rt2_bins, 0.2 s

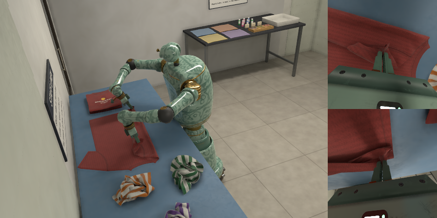R 428 -241 850, -46 -1 -89, 0 -100 1, 4. L 492 239 869, -26 0 -97, 1 100 0, 5. Base. Camera 713 1740 1986, -23 -83 -51, -94 32 -9

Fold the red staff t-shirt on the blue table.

0 122 128 133 128 128 128 255 117 128 140 128 127 128 240 128 128 128
